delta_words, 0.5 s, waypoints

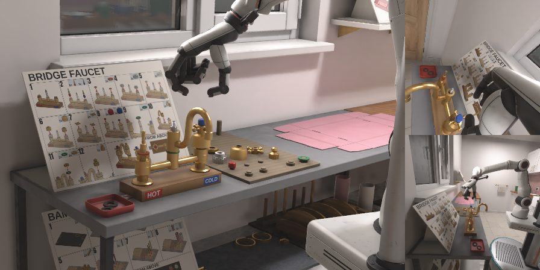R 4 343 1638, -2 100 -10, -100 -1 6, 26, tips 23 33 155, 23 100 156, 8 62 105, -14 57 93, -30 56 84. Base. Camera 559, 1 26 97, 100 -4 0

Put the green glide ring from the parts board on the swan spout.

R right 153 down 58 away 103 cw 1 open 1t500500500i500500500m500500500r500500500l500500500 B500500500
